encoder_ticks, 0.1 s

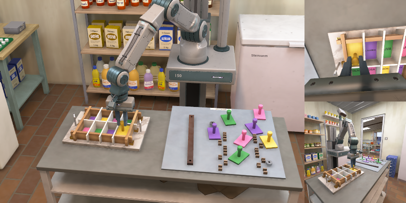R joints 18 50 -13 84 14 48 -34, 589 -270 91, -1 0 -100, -4 -100 0, 18. Torso joints 422. Base. Camera 1835 69 1009, -83 -14 -54, -14 99 -3
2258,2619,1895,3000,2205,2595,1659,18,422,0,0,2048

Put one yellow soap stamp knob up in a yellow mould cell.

2260,2624,1897,3002,2206,2588,1658,0,422,0,0,2048
